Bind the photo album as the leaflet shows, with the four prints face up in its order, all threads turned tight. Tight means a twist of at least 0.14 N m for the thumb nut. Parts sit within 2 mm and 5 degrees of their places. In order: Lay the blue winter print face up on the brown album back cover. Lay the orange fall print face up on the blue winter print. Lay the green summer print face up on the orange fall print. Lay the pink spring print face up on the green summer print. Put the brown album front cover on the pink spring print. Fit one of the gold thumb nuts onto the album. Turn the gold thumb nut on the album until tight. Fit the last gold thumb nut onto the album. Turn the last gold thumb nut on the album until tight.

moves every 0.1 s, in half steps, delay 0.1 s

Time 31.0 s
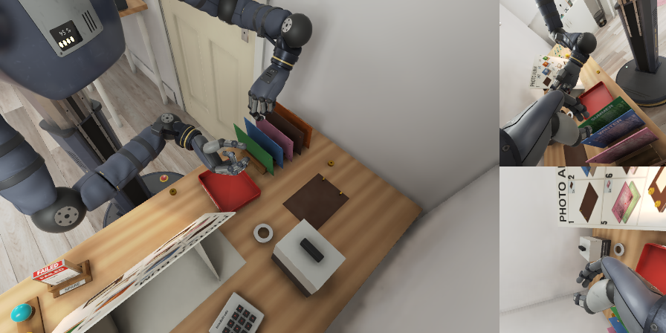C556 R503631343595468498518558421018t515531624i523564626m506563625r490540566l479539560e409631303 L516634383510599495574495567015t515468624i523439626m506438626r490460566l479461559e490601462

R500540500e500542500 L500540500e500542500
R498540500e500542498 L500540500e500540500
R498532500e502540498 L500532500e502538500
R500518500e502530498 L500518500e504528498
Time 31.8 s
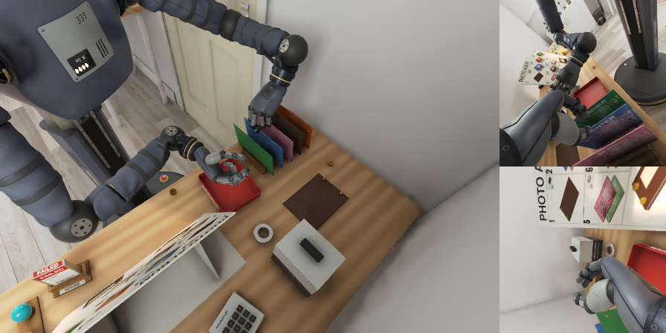C556 R503641343595468498518558421018t515531624i523564626m506563625r490540566l479539560e409642303 L517644383510599495574495567015t515468624i523439626m506438626r490460566l479461559e491612462

hold
L502518500500502500500
L504534502
L504540504
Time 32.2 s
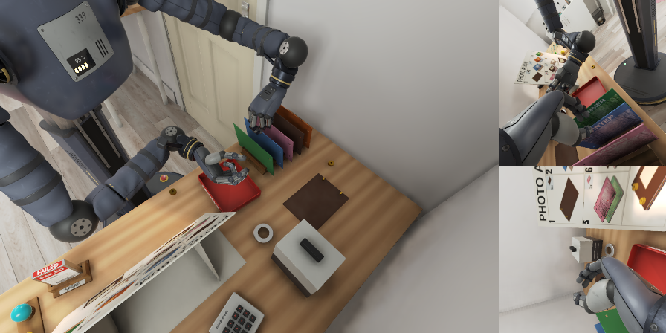C556 R502641343595468498518558421018t515531624i523564626m506563625r490540566l479539560e409642303 L517648383510599495575495566015t515468624i523439626m506438626r490460566l479461559e490613462

L506538505
L508534503
L508530503500502502500
L506522503
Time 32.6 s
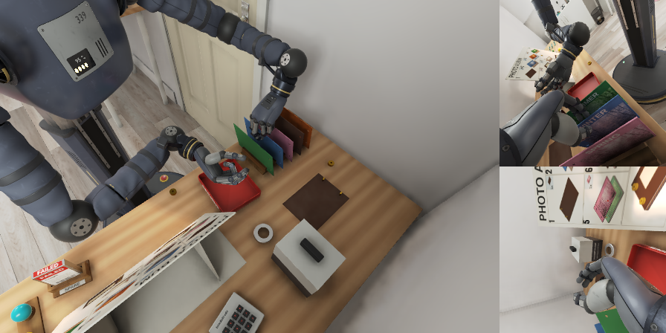C556 R502641343595468498518558421018t515531624i523564626m506563625r490540566l479539560e409642303 L518654384510599495575496566015t515468624i523439626m506438626r490460566l479461559e489614462

L504516502
hold
L500502500
hold
